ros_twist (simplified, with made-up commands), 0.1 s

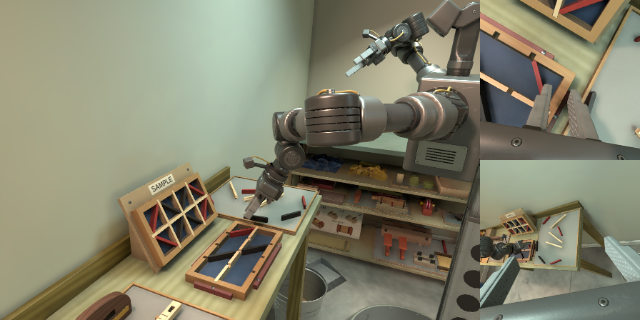R 392 -109 451, 56 60 -58, 42 -80 -42, 110. L 471 484 66, 43 23 -87, 46 -89 -1, 22. Camera 32 1214 509, 52 -79 -32, -83 -55 2

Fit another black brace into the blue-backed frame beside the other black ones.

right_twist: {linear: {x: 0.000, y: 0.000, z: 0.000}, angular: {x: 0.00, y: 0.00, z: 0.00}}
right_gripper: {position: 0.110}
left_twist: {linear: {x: 0.020, y: -0.140, z: -0.047}, angular: {x: 0.07, y: -0.01, z: -0.34}}
left_gripper: {position: 0.022}
